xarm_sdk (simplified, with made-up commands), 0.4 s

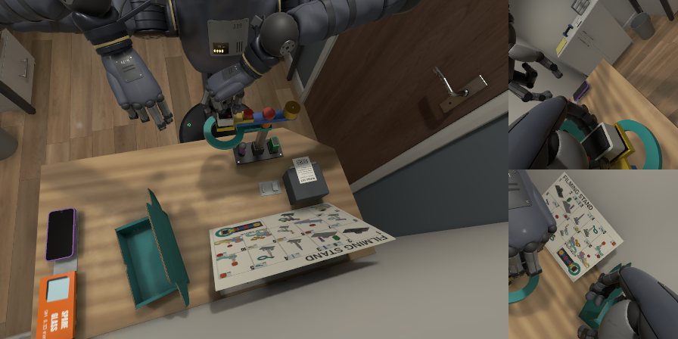R 420 -220 332, 0 0 -100, 94 34 0, 35, tips 15 22 124, 24 72 125, 6 72 125, -10 40 66, -22 39 60. L 400 -71 279, 21 -4 -98, 6 100 -3, 34, tips 15 -20 124, 24 -70 126, 6 -70 125, -10 -43 56, -22 -42 51. Base. Camera 750 -140 784, -33 20 -92, 24 96 12
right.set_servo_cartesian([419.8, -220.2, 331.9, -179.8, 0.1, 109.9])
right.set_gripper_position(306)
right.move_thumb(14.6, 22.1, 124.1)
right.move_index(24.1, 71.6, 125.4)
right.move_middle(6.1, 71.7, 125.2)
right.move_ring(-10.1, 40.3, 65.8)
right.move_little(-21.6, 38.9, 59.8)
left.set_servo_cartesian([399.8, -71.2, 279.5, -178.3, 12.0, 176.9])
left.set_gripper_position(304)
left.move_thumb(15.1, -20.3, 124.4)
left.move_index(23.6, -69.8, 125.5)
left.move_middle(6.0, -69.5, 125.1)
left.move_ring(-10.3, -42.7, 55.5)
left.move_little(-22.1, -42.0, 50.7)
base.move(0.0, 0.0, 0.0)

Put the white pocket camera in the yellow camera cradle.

right.set_servo_cartesian([419.6, -220.5, 331.7, -179.9, 0.1, 109.9])
right.set_gripper_position(308)
right.move_thumb(14.5, 22.2, 123.9)
right.move_index(24.6, 71.5, 125.0)
right.move_middle(6.0, 71.5, 125.2)
right.move_ring(-10.1, 40.3, 65.9)
right.move_little(-21.3, 38.9, 59.9)
left.set_servo_cartesian([400.1, -71.8, 269.8, -178.4, 12.1, 176.9])
left.set_gripper_position(172)
left.move_thumb(17.2, -47.2, 117.2)
left.move_index(22.7, -57.3, 122.3)
left.move_middle(5.3, -57.1, 121.0)
left.move_ring(-10.4, -43.0, 55.2)
left.move_little(-21.7, -42.0, 50.7)
